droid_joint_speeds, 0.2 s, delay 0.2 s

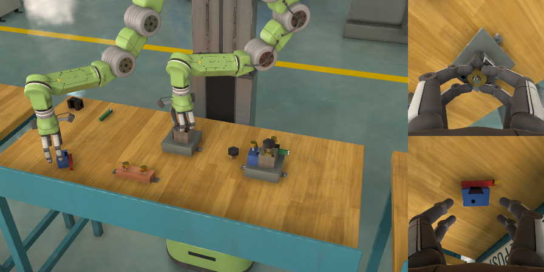R joints 28 25 8 66 138 122 74, 521 -435 65, 0 0 -100, 82 58 0, 83, tips 19 -48 146, 18 50 146, -18 50 146, -18 -49 146. L joints -49 -41 70 71 43 -124 133, 286 -36 89, 0 0 -100, -75 -66 0, 13, tips 19 16 130, 18 -13 130, -18 -13 130, -18 14 130. Torso joints 845. Base. Camera 1528 488 991, -77 -28 -57, -32 95 -2

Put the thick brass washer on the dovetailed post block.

[0.00, 0.05, -0.09, -0.10, 0.11, -0.20, 0.11, 0.41, 0.000, 0.006, 0.000, 0.000, 0.000, 0.000, 0.000, 0.000, 0.000, 0.000, 0.000, 0.000, 0.00, -0.01, 0.00, 0.01, 0.00, 0.00, 0.00, 0.82, 0.000, 0.023, 0.000, 0.000, -0.025, 0.000, 0.000, -0.029, 0.000, 0.000, 0.029, 0.001, 0.000, 0.000, 0.000, 0.00]
